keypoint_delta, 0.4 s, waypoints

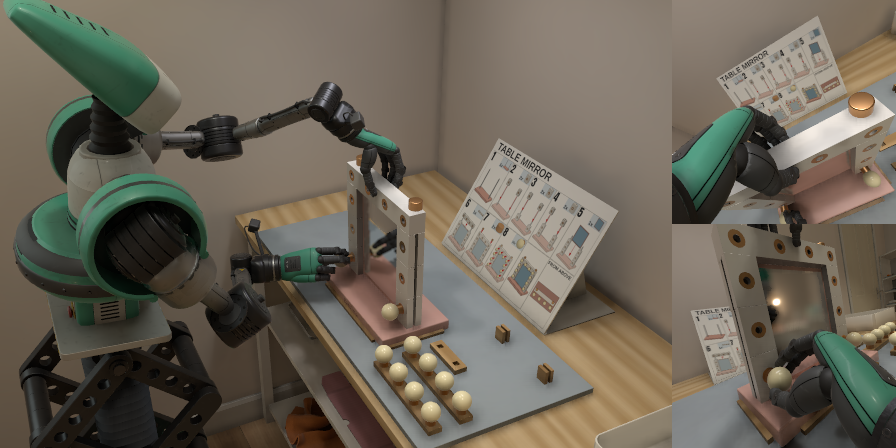R -17 949 1518, 77 39 50, 63 -54 -56, 26, tips 15 28 124, 25 69 125, 6 69 125, -10 43 56, -22 42 51. L 83 726 1438, 8 98 -18, -91 0 -42, 30, tips 15 -24 124, 21 -69 125, 5 -70 125, -13 -70 121, -27 -70 109. Base. Camera 1026, -1 49 87, 100 2 0

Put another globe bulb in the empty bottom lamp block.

R507499503509493492490509509t502522493i498489497m500490496r500499500l501499501 L500500500514500507486500495t502472491i500517495m500509497r500504499l500501500 B500500500
